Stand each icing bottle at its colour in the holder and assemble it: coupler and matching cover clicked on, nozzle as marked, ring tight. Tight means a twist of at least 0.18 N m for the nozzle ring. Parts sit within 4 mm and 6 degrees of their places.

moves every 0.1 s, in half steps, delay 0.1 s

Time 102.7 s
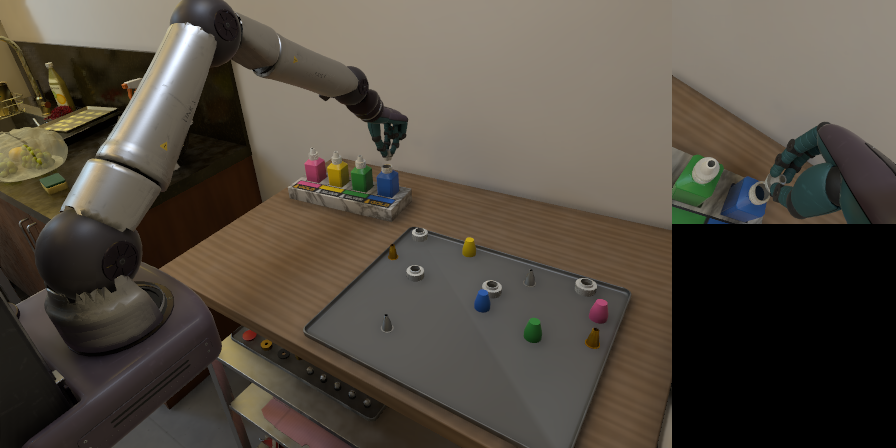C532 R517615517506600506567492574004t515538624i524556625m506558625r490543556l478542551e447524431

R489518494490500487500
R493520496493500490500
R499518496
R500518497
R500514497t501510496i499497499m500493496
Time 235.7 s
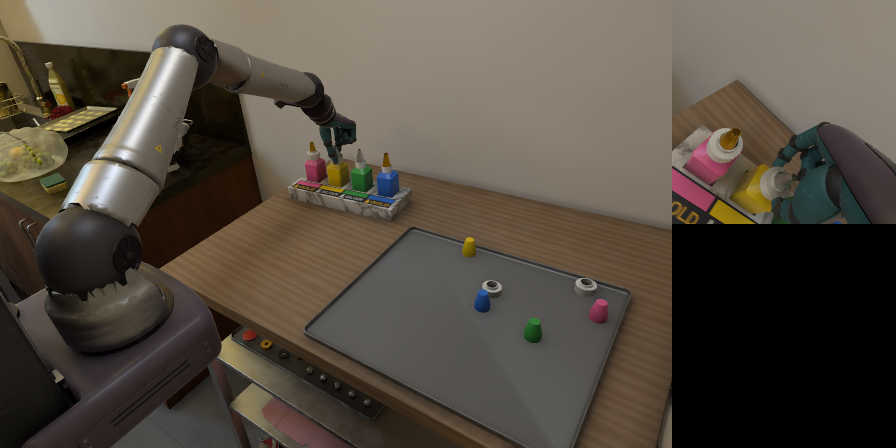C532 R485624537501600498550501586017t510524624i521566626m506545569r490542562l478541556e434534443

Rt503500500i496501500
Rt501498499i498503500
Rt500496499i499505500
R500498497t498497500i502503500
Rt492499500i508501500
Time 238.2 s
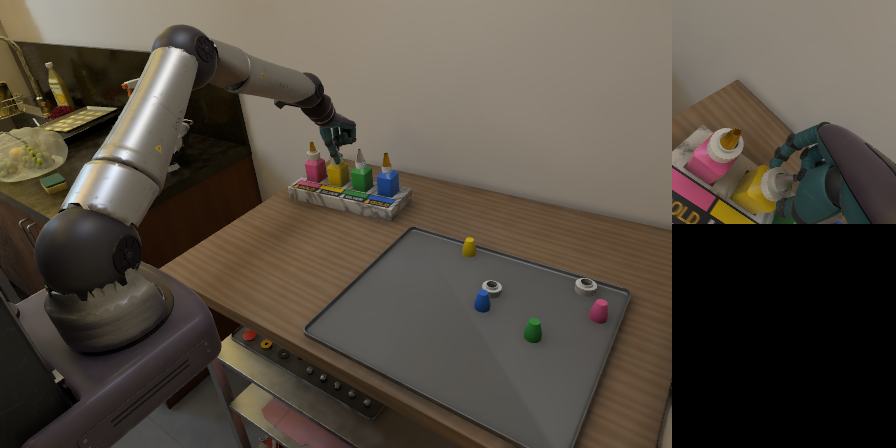C532 R485624537501600498550501586014t500526624i529565626m506545569r490542562l478541556e433534443

Rt509494500i492506500
Rt513495500i488505500
Rt499500500i501500500
Rt500501500i499501500m500499502r500500501
Rt505500500i496502500m500499504r500498503l500498503
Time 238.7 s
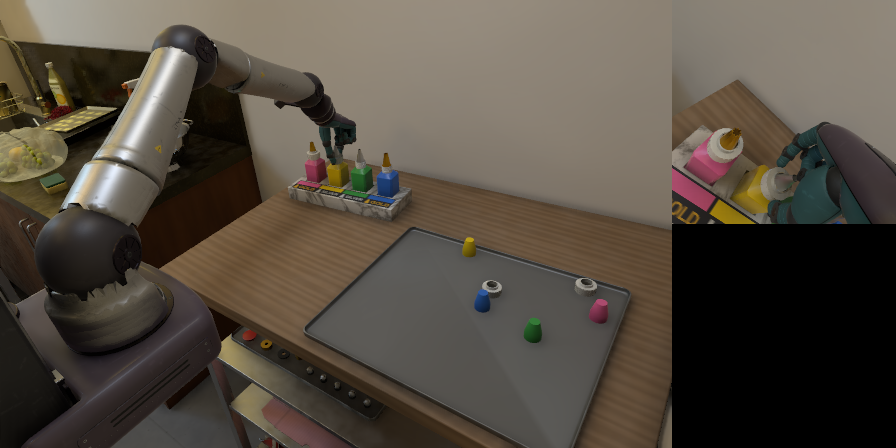C532 R485624537501600498550501586023t507521625i523571626m506545569r490542562l478541556e433535443

Rm500499504r500498504
Rt506493500i495507500m500499503r500499503
Rt502493500i497507500
R500496497
R500494497
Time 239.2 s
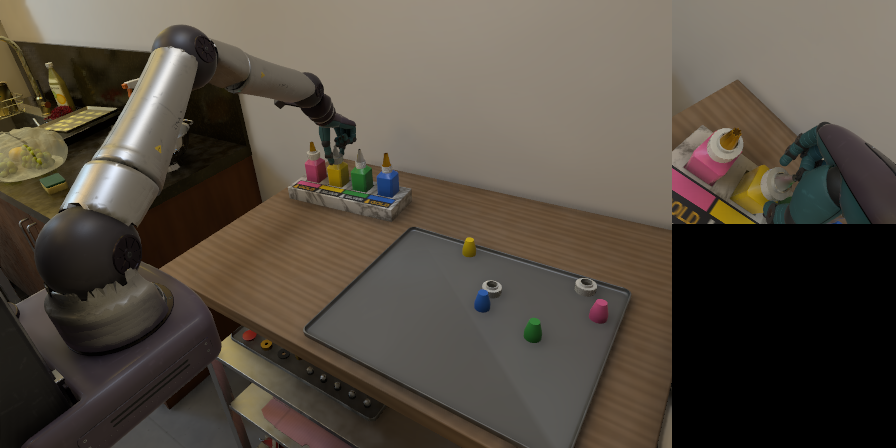C532 R485624537501600498550501586031t515515625i516579626m506543574r490540566l478539559e433535443

R500484497
R500458497
R506432489500502500500
R519416466500510500500
R536422437500520500500e480442469
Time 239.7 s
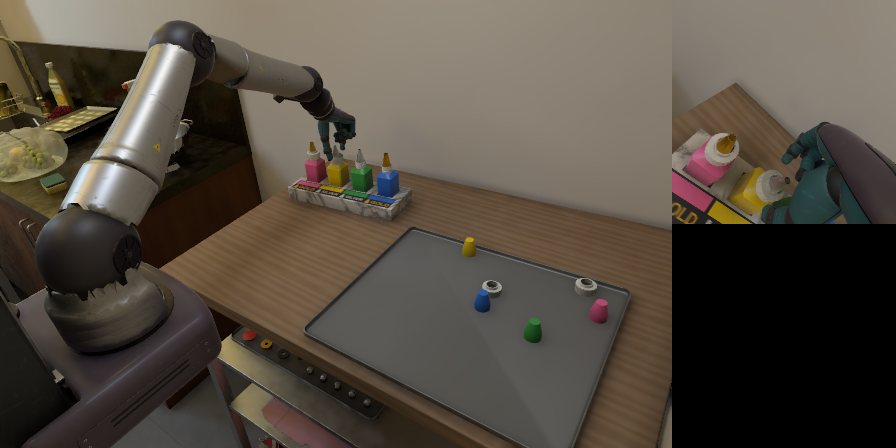C532 R486618537501600498551501586033t515514625i515580626m506543574r490540566l478539559e433530441

R554450410501528501500e483442466
R565482393501532501500
R572508383500532500500
R573520379500534500500
R572526377501534499500
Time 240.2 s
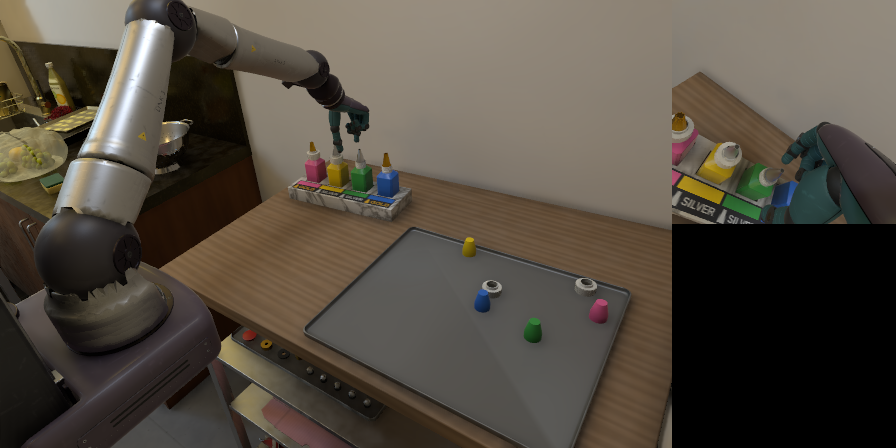C532 R497611519500600499567501575033t515514625i515580626m506543574r490540566l478539559e431519434

R572528377501534499500
R573528376500534500500
R575530377500534500500
R573528379500534500500
R573530379500534500500
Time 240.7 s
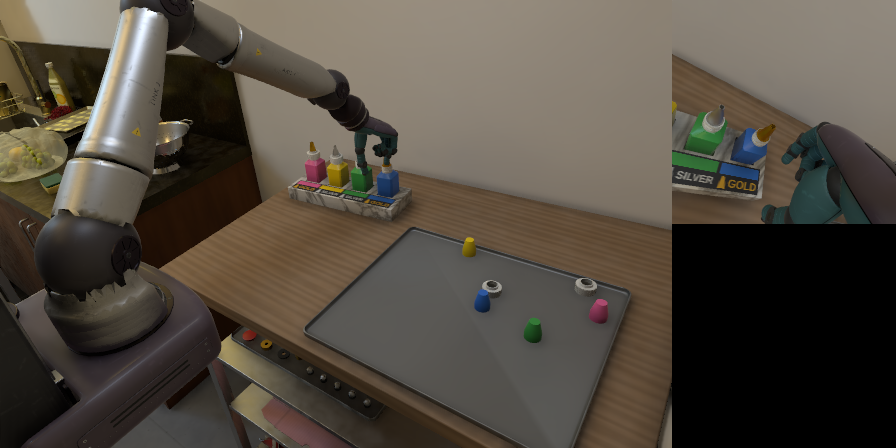C532 R512617495500600499582500557033t515514625i515580626m506543574r490540566l478539559e434516430

R572528377500532500500
R572530377500532500500
R572528377500534500500
R575530377500532500500
R573530379500530500500
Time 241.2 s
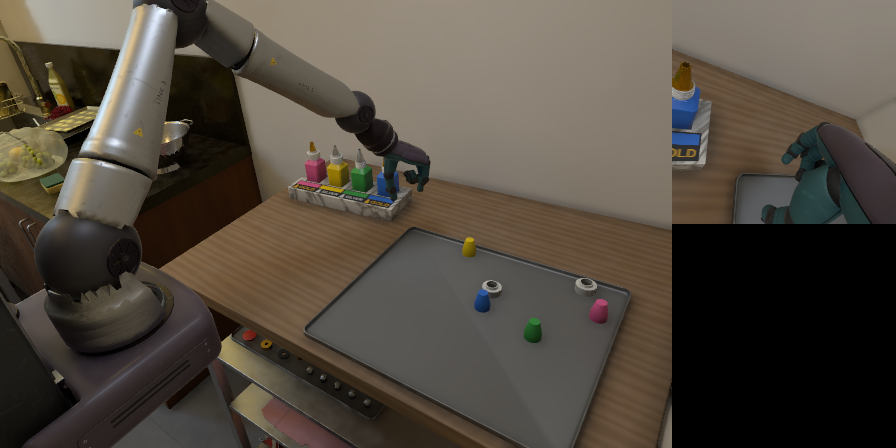C532 R526623471500600500593500536033t515514625i515580626m506543574r490540566l478539559e441516428

R573530379501524501500
R573528379
R572528377
R572528377
R572530380
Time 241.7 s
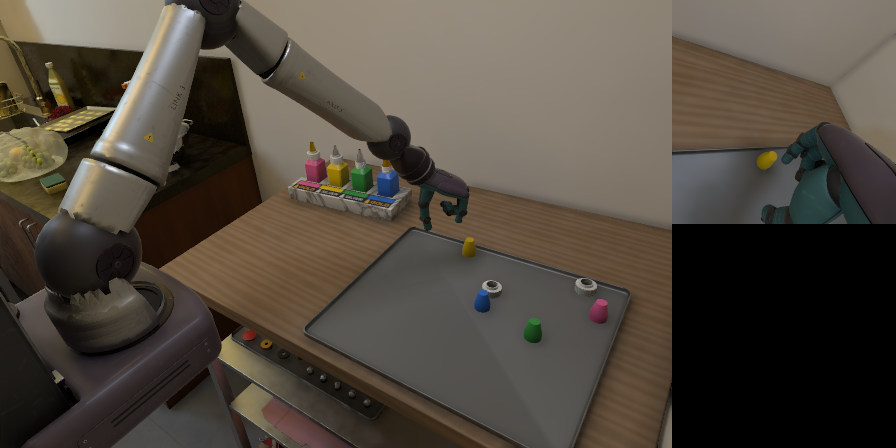C532 R541630447499600500597501524033t515514625i515580626m506543574r490540566l478539559e457516417

R571538382
R564548392
R551558413
R536558440
R518542467
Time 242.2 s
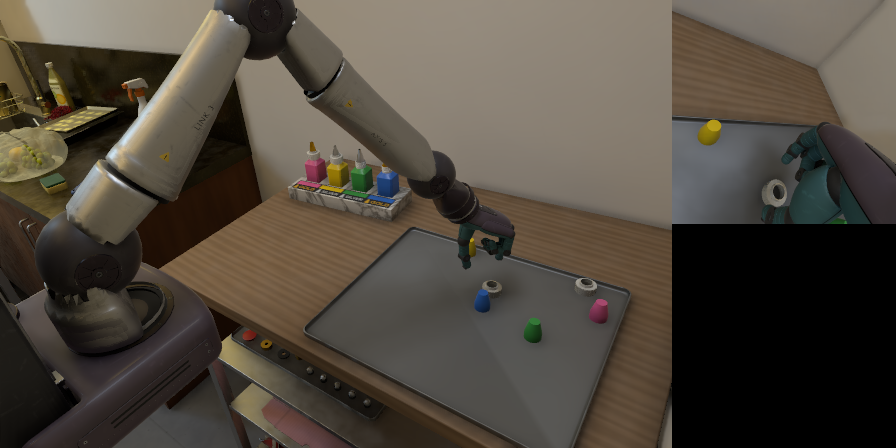C532 R554639425499600500597501524033t515514625i515580626m506543574r490540566l478539559e475520400

hold
hold
hold
hold
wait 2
R497500500
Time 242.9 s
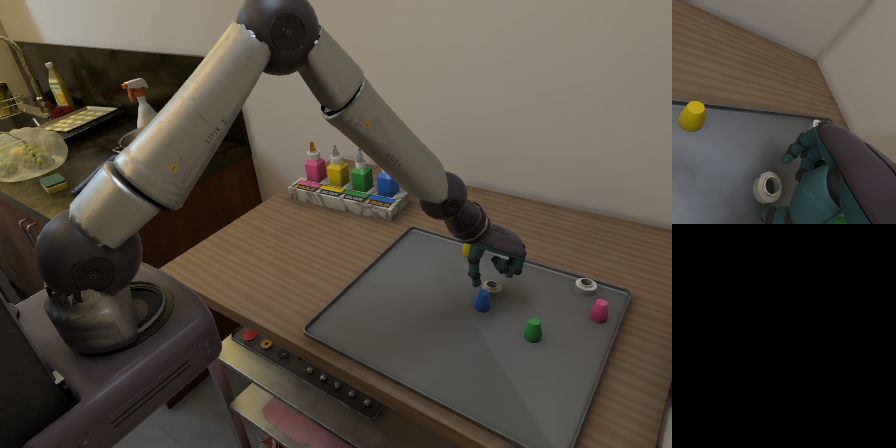C532 R556643423499600500597501524033t515514625i515580626m506543574r490540566l478539559e477522399

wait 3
R497510497500502497500t500507500i500495500
R497522497
R497528497t500507500i500495500
R499528499500500500500t500505500i500494500
R499520499t500505500i500494500
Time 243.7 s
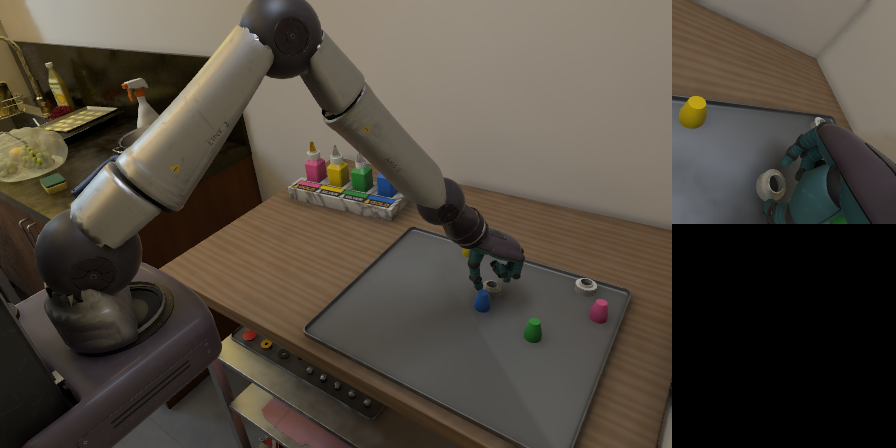C532 R556647423500600500597500523024t515521625i515575626m506543574r490540566l478539559e479524400

R499514499t500504500i500494500
Rt500505500i500493500
Rt500503499i500495499l501500500
R499502499t501509498i501490498m500500498r500500498l501500499
Rt502514496i502486496m500500497r500500497l501500497
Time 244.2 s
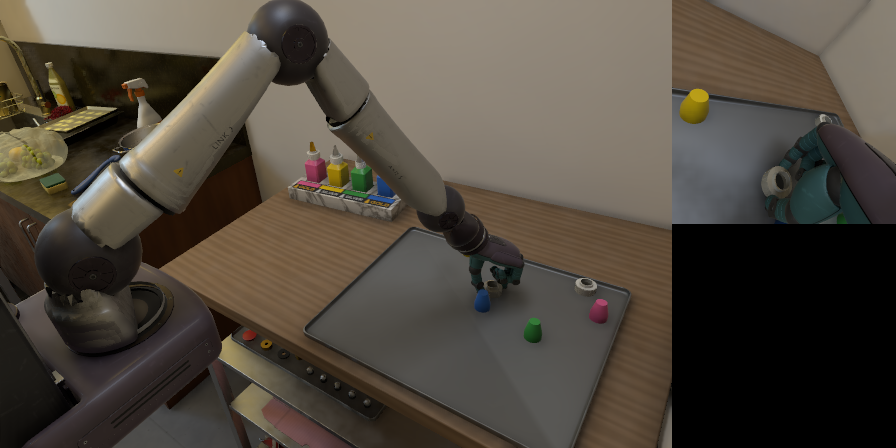C532 R556649423500600500597500524018t515524625i515570626m506543574r490540566l479539559e480525400

Rt502515496i502485496m500500497
Rt501516496i502484496m500500497r500500497l501500497
R496498501m500500497r500500497
R490486513i502485496m500500497l501501498
R481472531500498500500m500500497r500500497l500500498
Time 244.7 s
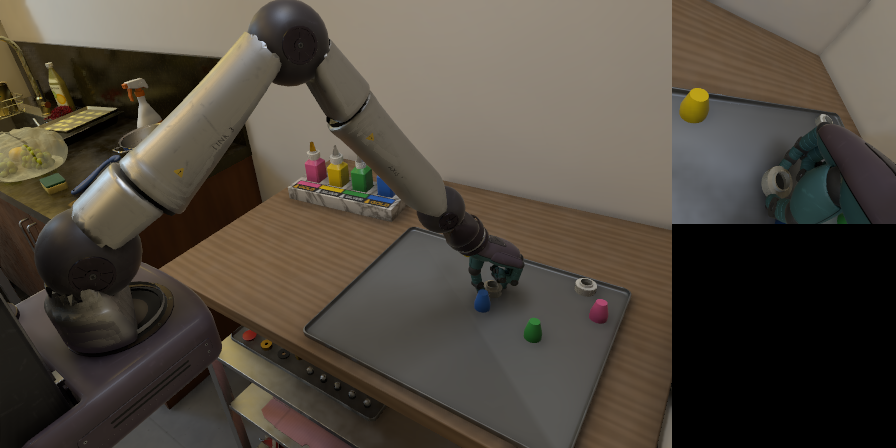C532 R556649423500600500597500524016t515525624i515569626m506543569r490540561l479539555e479525400

R467458560500490500500
R452450587500482500500m500500497r500501497l500500498
R443448604500474500500
R438448613500468500500m500500497r500501498
R437450617500466500500m500501498r500501498l500501499
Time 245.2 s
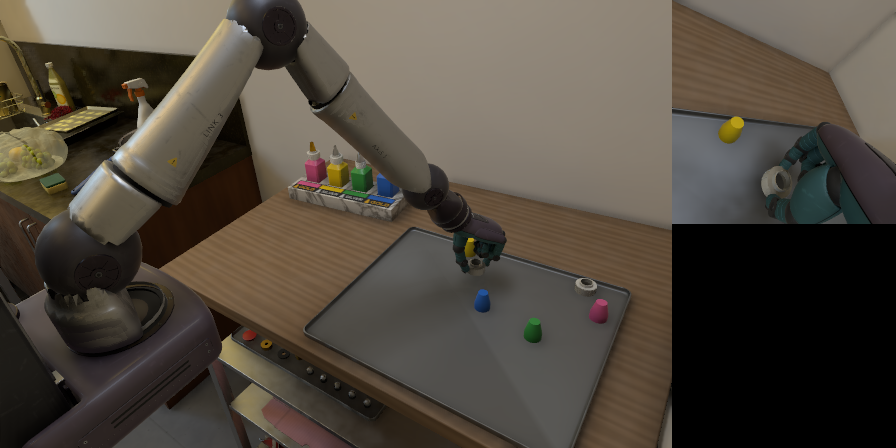C532 R548641437500600500594500533017t515525624i515569626m506544565r490541558l479540552e470519407

R434450617500466500500
R435450618500466500500
R435450618500464500500m500501499r500502499l500501499
R435450618500464500500
R435450618501464501500
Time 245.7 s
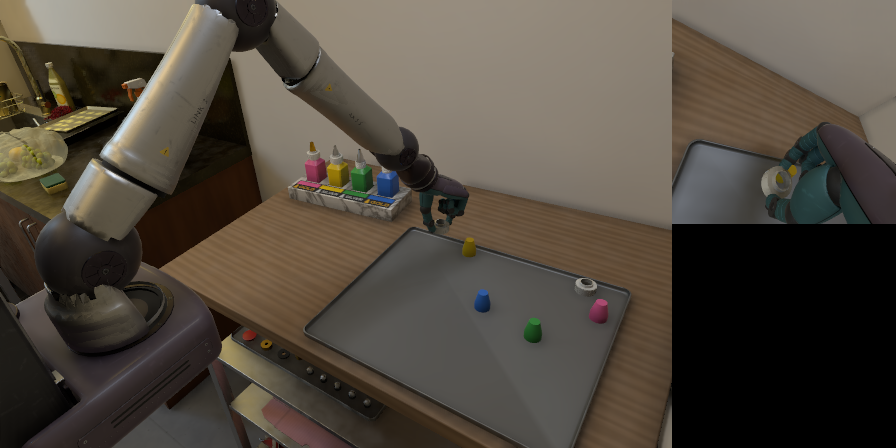C532 R535631462500600500584500555017t515525624i515569625m506545563r490542556l478541551e462515411

R435450618503464500500
R437450617503466500500
R435450615501464499500
R435450615500466500500
R434450617500472500500e467510540
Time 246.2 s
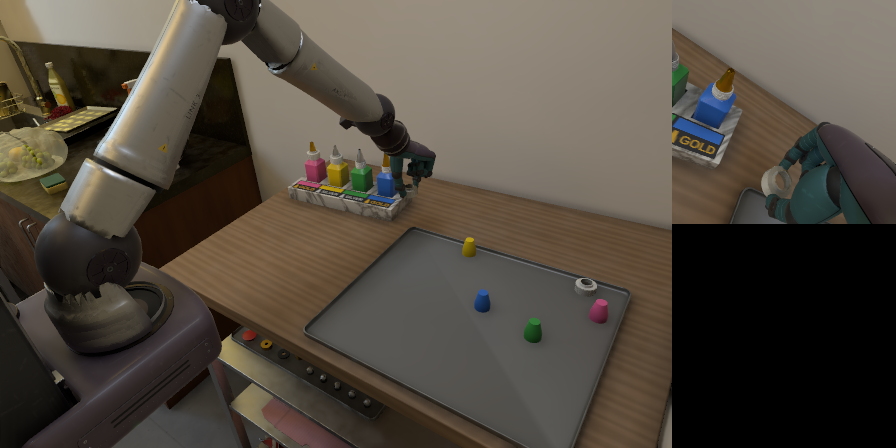C532 R523621486500600501567499574017t515525624i515569625m506545562r490543556l478541551e457514415

R435450618500480500500
R435450618
R435450618
R435454618
R437466614
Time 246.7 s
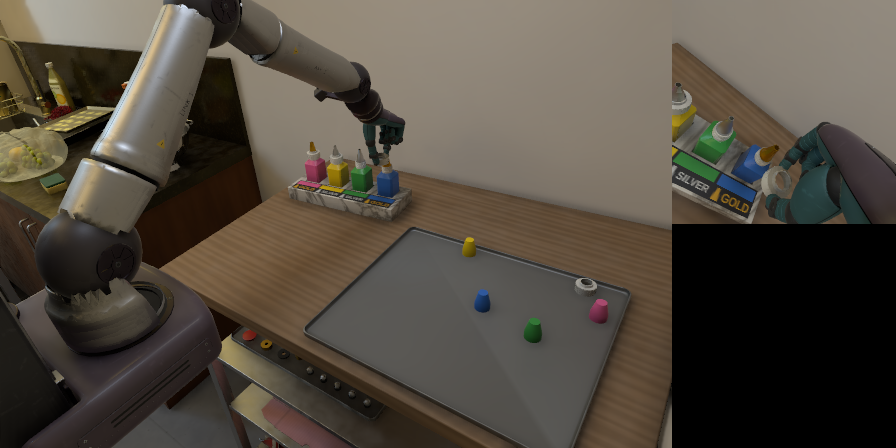C532 R510612510500600500559500581017t515525624i515569625m506545562r490543556l478541551e447517426

R445490597
R457516573
R474522544
hold
hold
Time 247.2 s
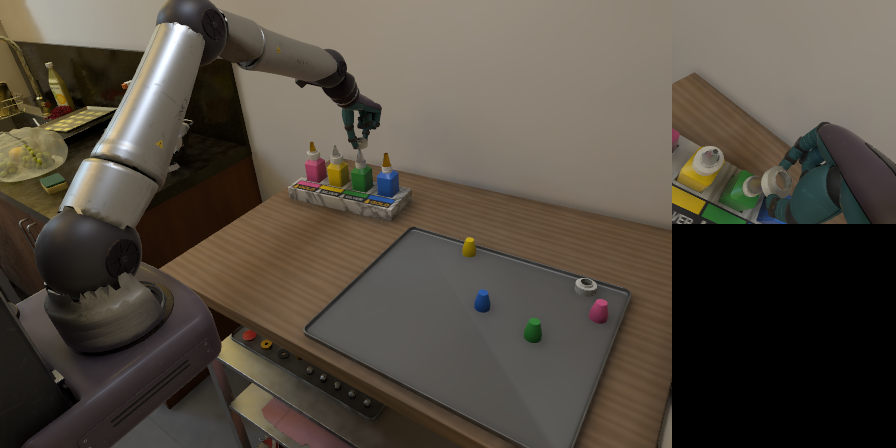C532 R501612527500600500559500581017t515525624i515569625m506545562r490543556l478541551e442525434

hold
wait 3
R501498496
R503498494
hold
hold
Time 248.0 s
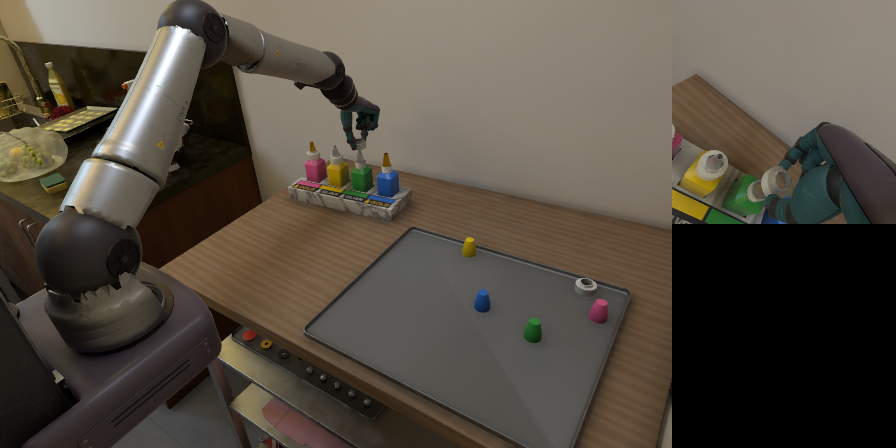C532 R501612527500600500559500581017t515525624i515569625m506545562r490543556l478541551e442525435

hold
hold
R500508497
R497520497500500497500
R497532497
R497538497
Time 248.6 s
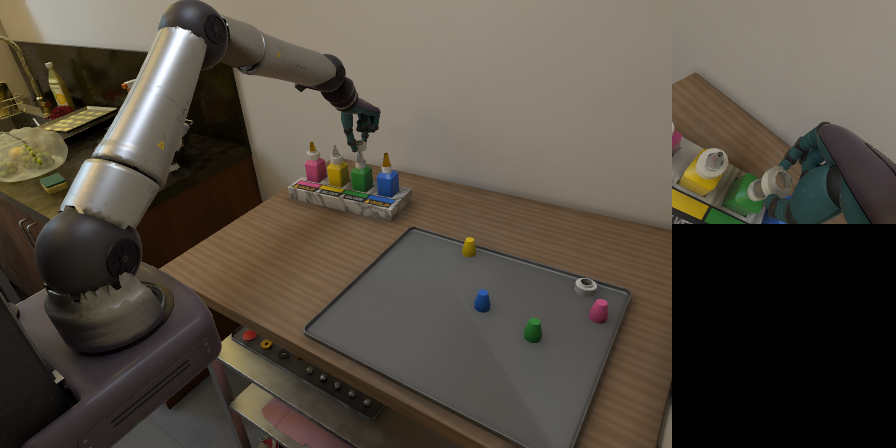C532 R500615527501600500559499581017t515525624i515569625m506545562r490543556l478541551e441526435

R500538497
R501536496
R501528496
R501520496
R500512497
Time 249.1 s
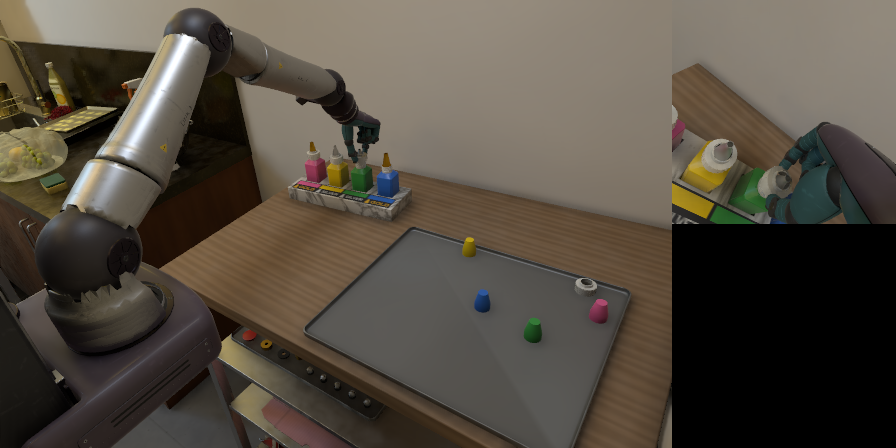C532 R500622527502600500559499581017t515525624i515569625m506545562r490543556l478541551e442529437

hold
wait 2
Rt501511498i501489498m500500501
Rt500500499i500500499m500500502r500499501l500500501
Rt500495500i501505500r500499502l500499502
Rt495496500i505504500m500500503r500499503
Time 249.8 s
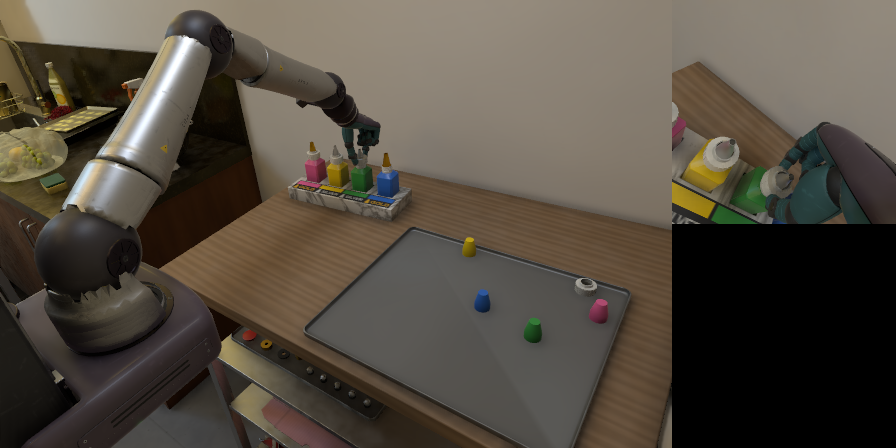C532 R500622527502600500559499581019t515523624i515570625m506545564r490542556l478541551e442530437

Rt488500500i512500500l501499502
Rt483506500i516494500r500500502l501500502
Rt484509500i514492500m500500502
Rt493510500i507491500r500500502
Rt503512500i499489499l500500501
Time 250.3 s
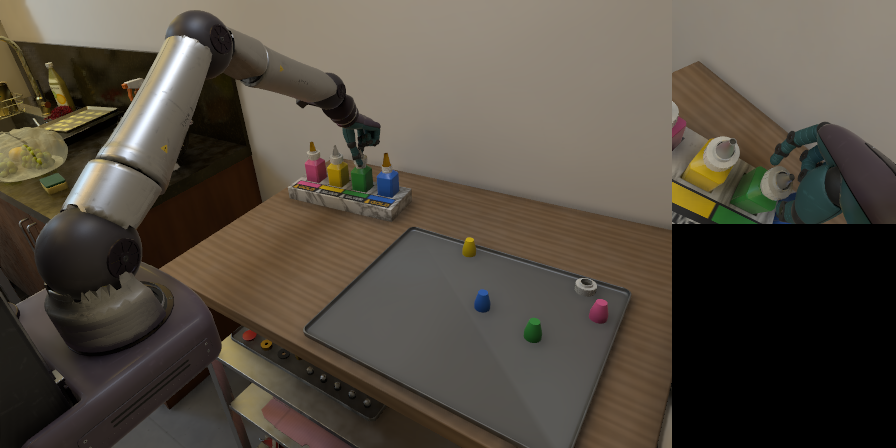C532 R500623527502600500559499581014t496526625i533566626m506545567r490542560l479540554e442530437

Rt510513499i493487497
Rt512508500i493490497m500500501
Ri493491497
Rt511507499i493492497l500500501
Rt512508499i492492497
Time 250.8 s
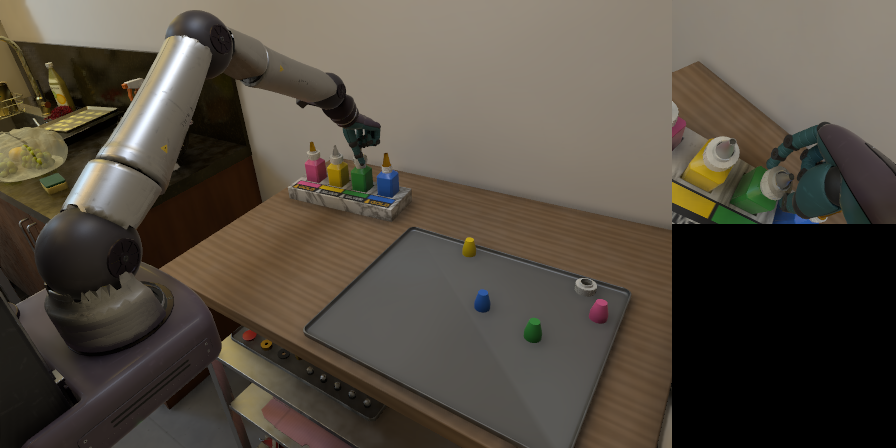C532 R500623527502600500559499581008t500531625i531562626m506545568r490542561l478540555e442530437

Rt513508498i492492497r500500501
Rt514509497i491491496
Rt514510497i491490496
Rt513512496i492489496
Rt511514497
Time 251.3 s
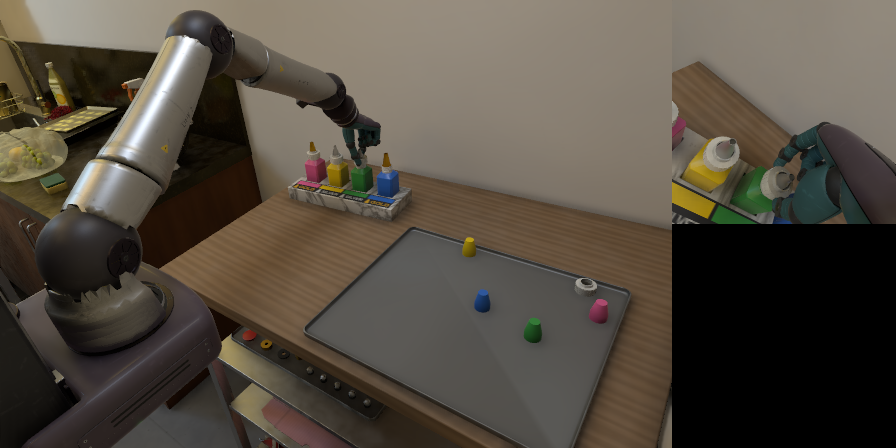C532 R500623527502600500559499581017t510524625i519568626m506545568r490542562l478540556e442530437

Rt506501500i497501500
Rt503498500i498503500
R500498497t502496499i499505500
Rt499497499i501503499
Rt490499500i508501500
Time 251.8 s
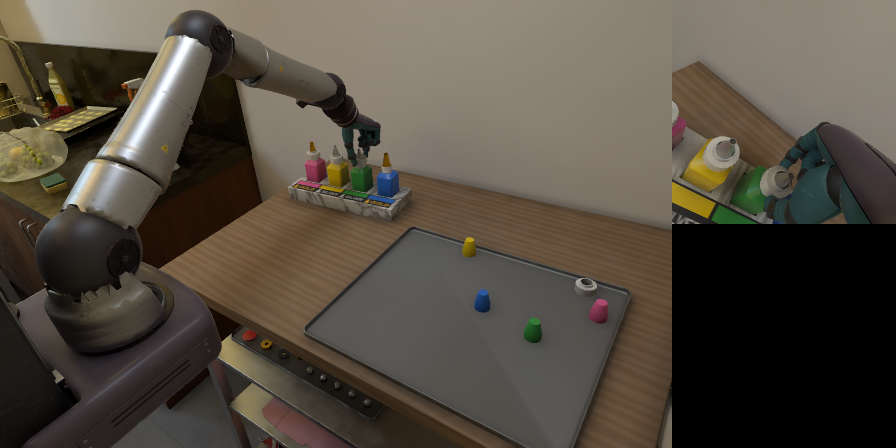C532 R500623527502600500559499581023t517521624i514572626m506545568r490542562l478540556e442530437

Rt483504500i516496500m500500501
Rt481509500i518492500
Rt488510500i512491500
Rt498511500i502490499
Rt507513500i494488498
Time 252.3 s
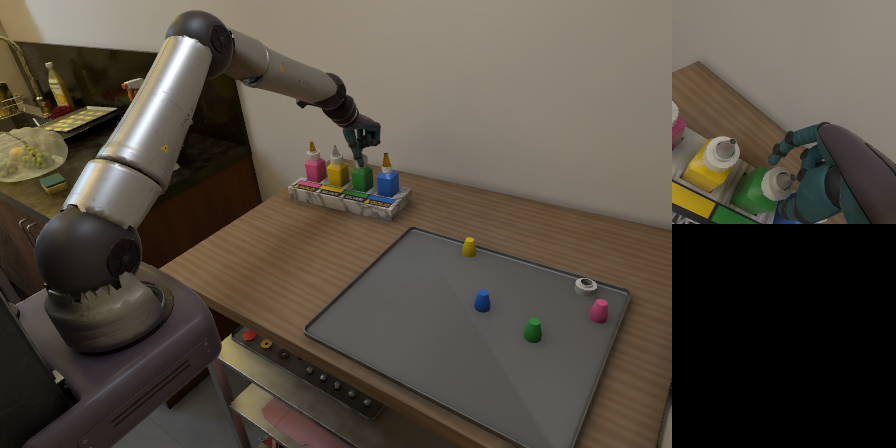C532 R500623527502600500559499581012t496528625i534565626m506545569r490542562l478540556e442530437

Rt510513499i492487497
Rt511508500i493491498
Rt512507499
Rt512506499i493492497
Rt513507498i492492496
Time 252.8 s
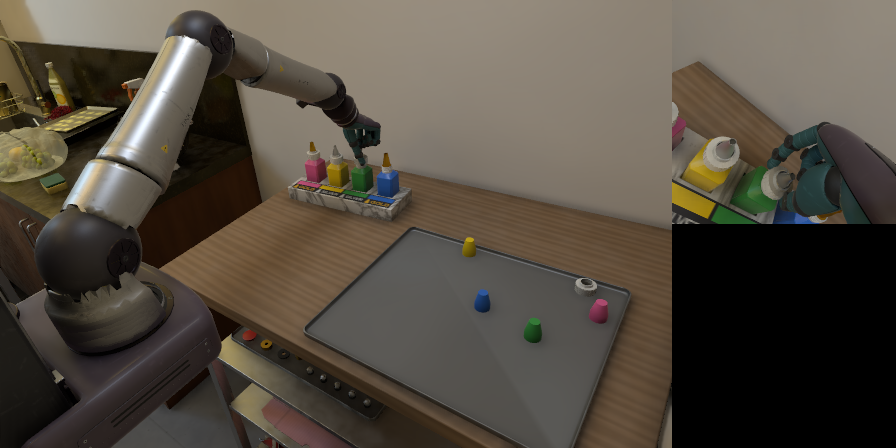C532 R500623527502600500559499581008t500530625i530562626m506545569r490542562l478540556e442530437

Rt513509497i491492496
Rt514510497i491491496
Rt513512497i492490497
Rt512513497i494488497
Ri497488497
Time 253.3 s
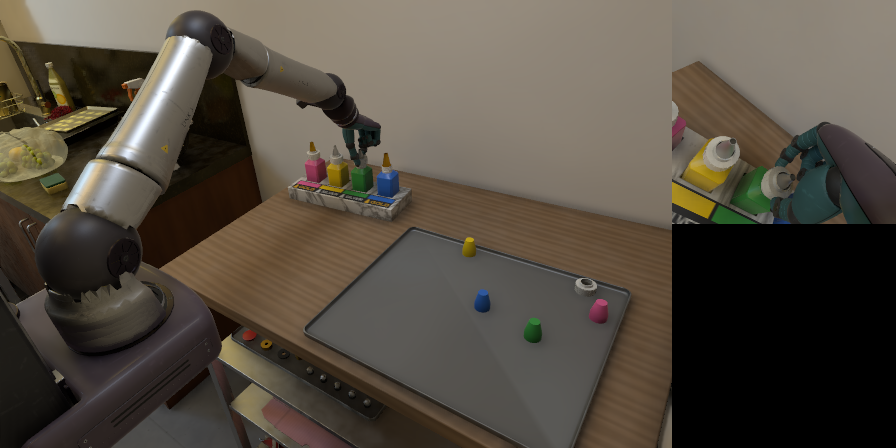C532 R500623527502600500559499581017t512524625i518568626m506545569r490542562l478540556e442530437

Rt504499499i498501500
Rt502496499i499504500
R500498497t500496499
Rt494498500i505503500
Rt485502500i513499500
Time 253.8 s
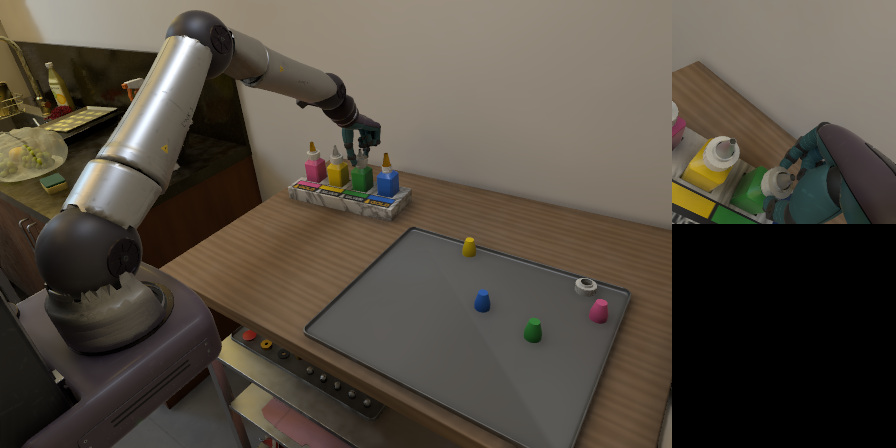C532 R500623527502600500559499581023t517521624i515572626m506545569r490542562l478540556e442530437

Rt481507500i518494500
Rt484509500i515491500
Rt494510500i506490499
Rt504512500i497488498
Rt510514499i492487497
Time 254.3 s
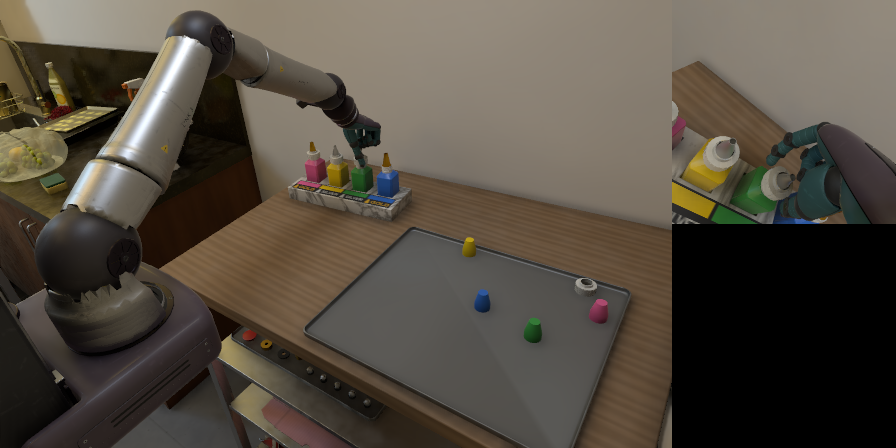C532 R500623527502600500559499581009t496530625i534563626m506545569r490542562l478540556e442530437

Rt511508500
Ri494492497
Rt511507499i493492497
Rt512507498i492492496
Rt513508498i491492497
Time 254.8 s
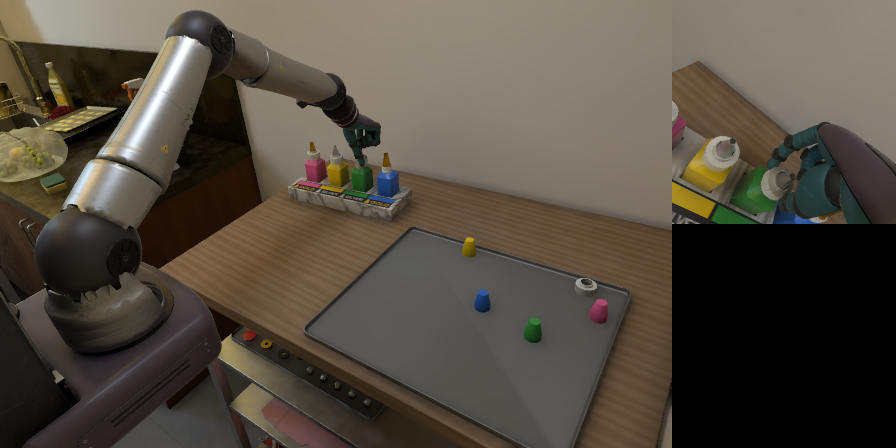C532 R500623527502600500559499581009t501530625i529563626m506545569r490542562l478540556e442530437

Rt514509497i491492496
Rt514511497i492491497
Rt513512496i494489496
Rt511514496i496488497
Rt505500500i497501500
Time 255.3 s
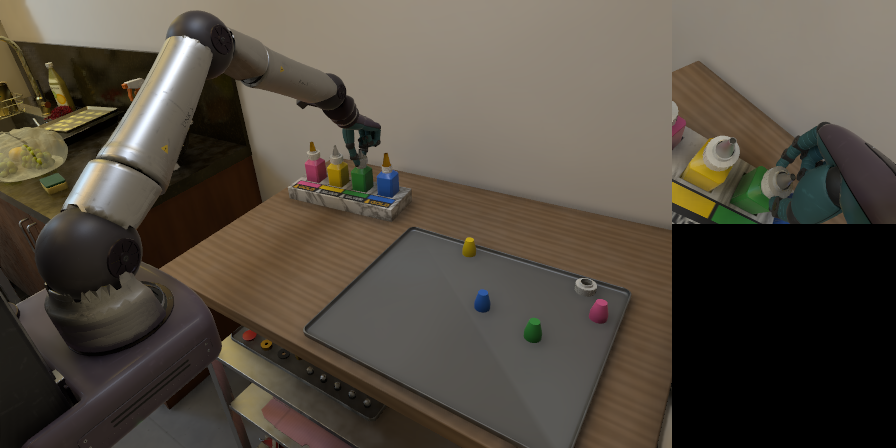C532 R501623527502600500559499581017t514524625i517568626m506545569r490542562l478540556e442530437

Rt502498500i498504500
Rt501496500i499505500
R500500497t497497500i502503500
Rt489499500i510500500
Rt482505500i517495500
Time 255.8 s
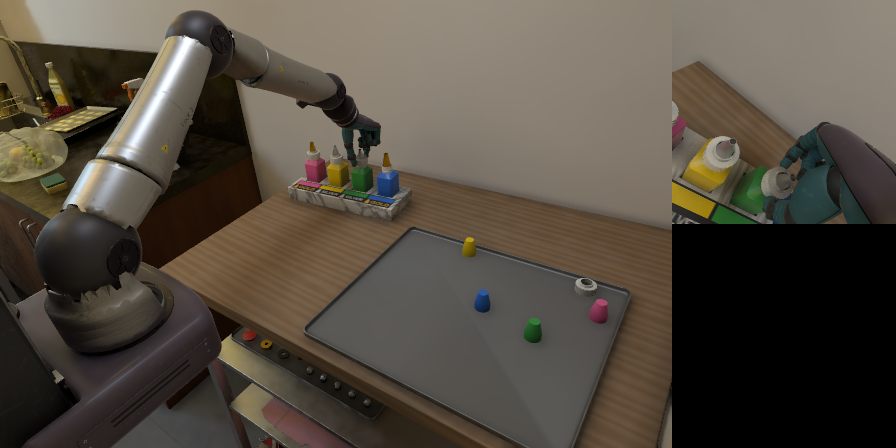C532 R500623527502600500559499581024t515520625i516573626m506545569r490542562l478540556e442530437

Rt481509500i517491500
Rt489510499i509491499
Rt500511499i500489498
Rt509513499i494488497
Rt511512499i493488497
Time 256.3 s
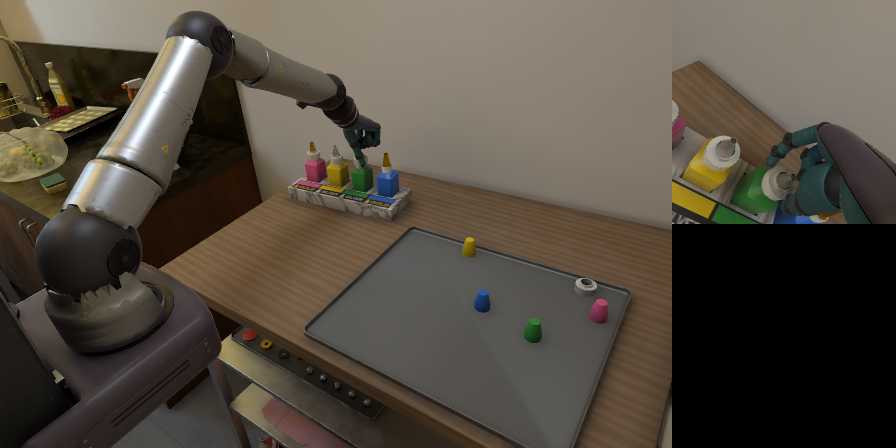C532 R500623527502600500559499581006t497532624i533561625m506545569r490542562l478540556e442530437

Rt511507500i494491498
Rt511506500i493492498
Rt512506499i492492497
R500498497t513507498i491492496
Rt514508497i491492496
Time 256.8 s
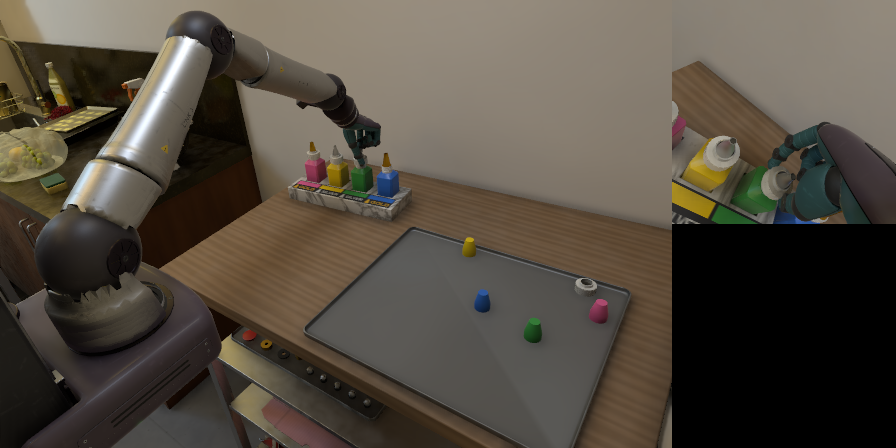C532 R500623527502600500559499581010t502529625i528563626m506545569r490542562l478540556e442530437

Rt514510497i492491496
Rt513512497i493490497
Rt511513497i494489497
Rt509514496i497488497
Rt504499499i498502500
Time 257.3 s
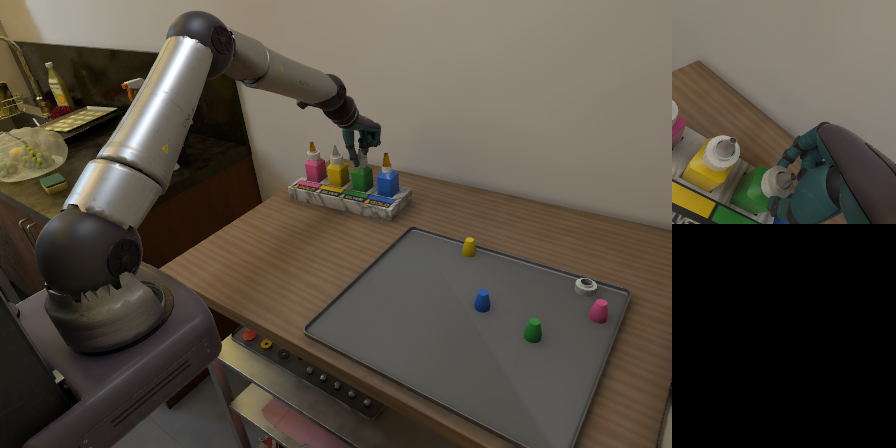C532 R500623527502600500559499581017t515524625i515568625m506545569r490542562l478540556e442530437

Rt501496499i499505500
Rt499496500i500505500
Rt492498500i507502500
Rt484502500i514497500
Rt481508500i518492500
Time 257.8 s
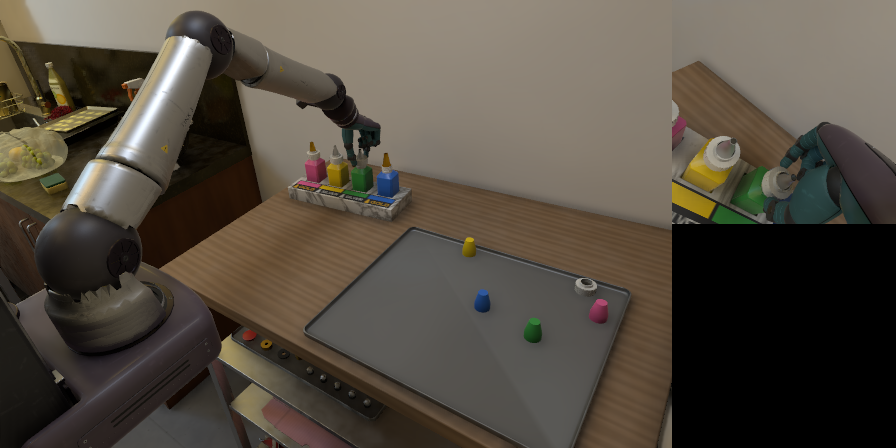C532 R500623527502600500559499581024t512520624i519573626m506545569r490542562l478540556e442530437

Rt486510500i513491500
Rt496511500i504490499
Rt506512500i496488498
Rt510513499i492487497
Rt511508500i493491498
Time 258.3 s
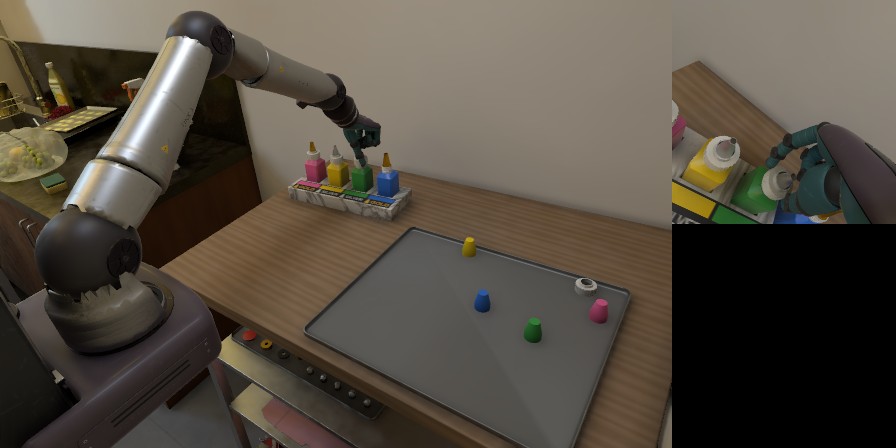C532 R500623527502600500559499581006t498532625i532561625m506545569r490542562l478540556e442530438

hold
Rt512506499i493492496
Rt512507498i492492496
Rt514508497i492492496
Rt514509497i492491497
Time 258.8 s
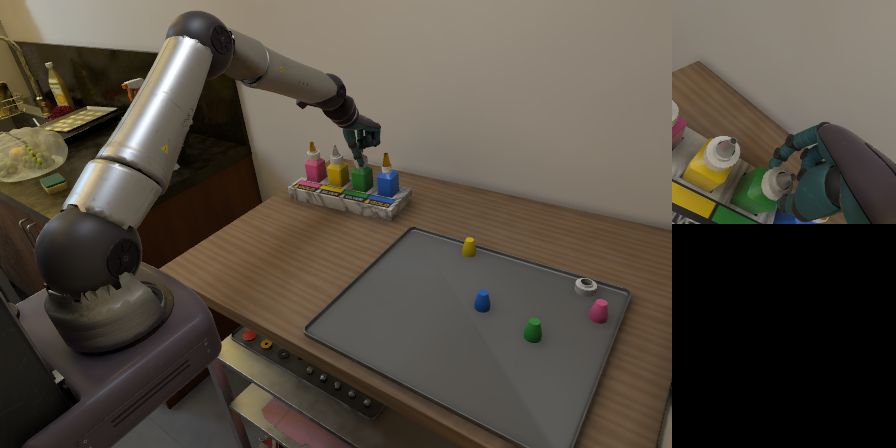C532 R500623527502600500559499581012t503528625i527564625m506545569r490542562l478540556e442530437

Rt513511497i492490497
Rt512513497i493489497
Rt510514497
Rt505500500i497502500
R500498497t502497499i498504500
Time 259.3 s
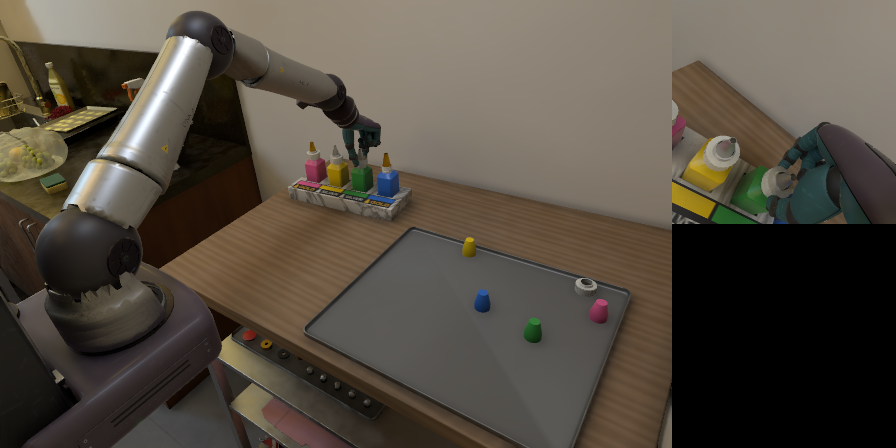C532 R501623527502600500559499581018t516524625i515568626m506545569r490542562l478540556e442530437

Rt501496499i499505499
Rt496497499i504503499
Rt487500500i511500500
Rt481506500i517494500
Rt482509500i516491500
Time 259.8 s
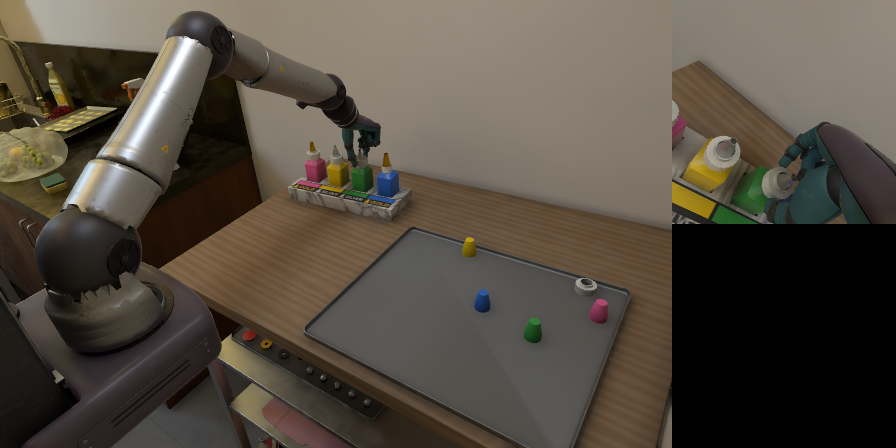C532 R500623527502600500559499581023t508521624i522572625m506545569r490542562l478540556e442530438

Rt491510500i508491500
Rt502512500i499489499
Rt510514499i493487497
Rt512509500i493490497
Rt511507500
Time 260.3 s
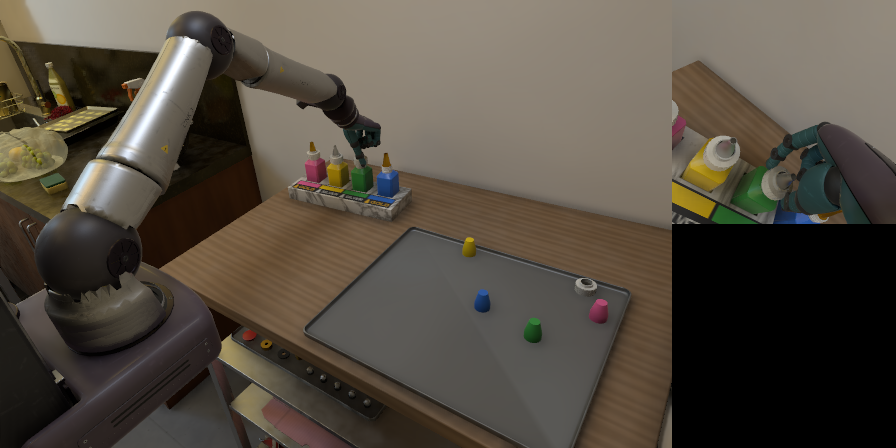C532 R500623527502600500559499581005t498533624i532561625m506545569r490542562l478540556e442530438

Rt511506499i493492497
Rt512507499i493492497
Rt513508498i492492497
Rt514509497i492492496
Rt514510497i491491497
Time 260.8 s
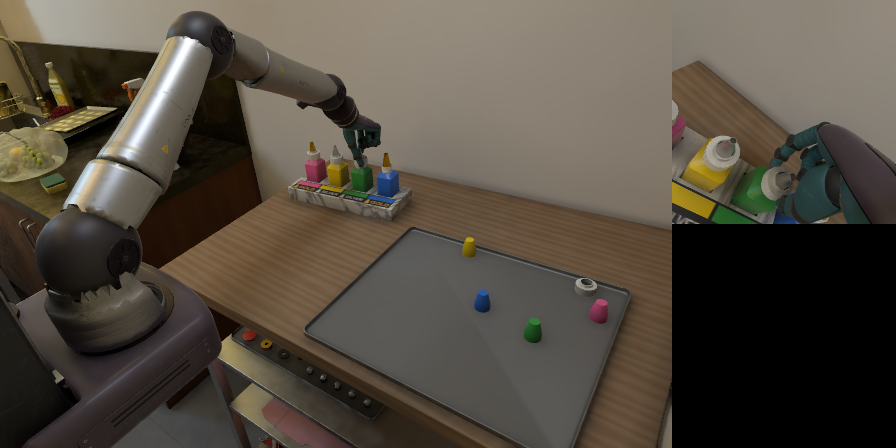C532 R501623527502600500559499581013t504527625i526565626m506545569r490542562l478540556e442530438

Rt513512496i492490496
Rt511513497
Rt505500500i496501500
Rt502498499i498503500
Rt501496499i498505500
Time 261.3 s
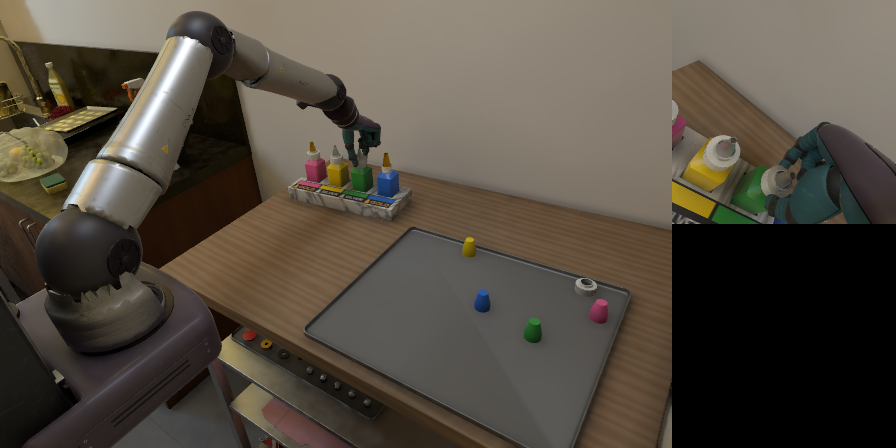C532 R500623527502600500559499581019t516523625i515569626m506545569r490542562l478540556e442530437

R500498497t498497500i501504500
R500500497t491499500i508501500
Rt484504500i516496500
Rt482509500i518491500
Rt488510500i512491500
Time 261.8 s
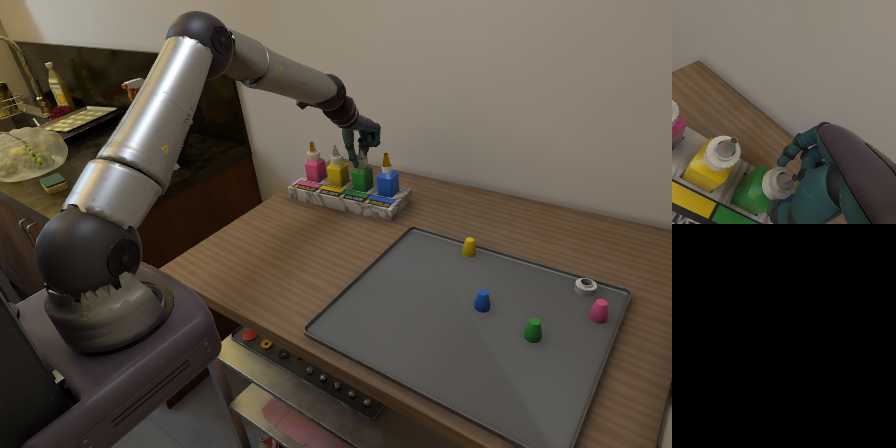C532 R500623527502600500559499581021t504522624i526571626m506545569r490542562l478540556e442530438

Rt498511500i502490499
Rt507512500i495488498
Rt510513499i492487497
Rt511508500i493491498
Rt511507500i493492497
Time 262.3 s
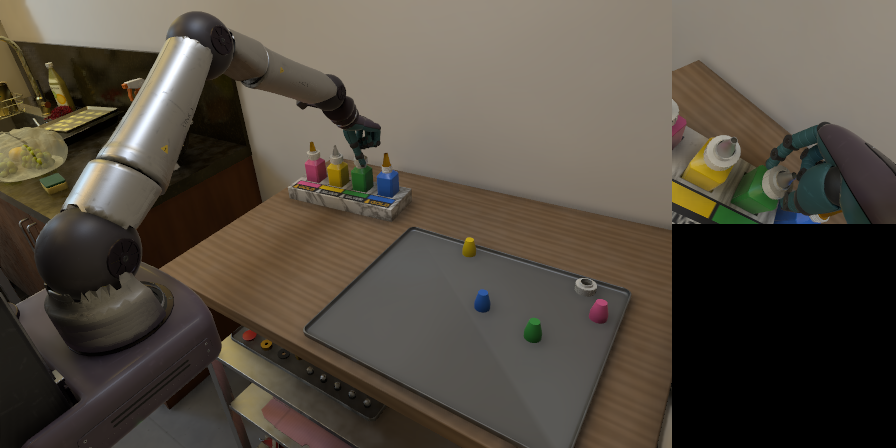C532 R500623527502600500559499581005t498533624i532561626m506545569r490542562l478540556e442530438

Rt512506499i492492496
Rt512507498i492492496
Rt514508497i492492496
Rt514510497i492491497
Rt513512497i492490497
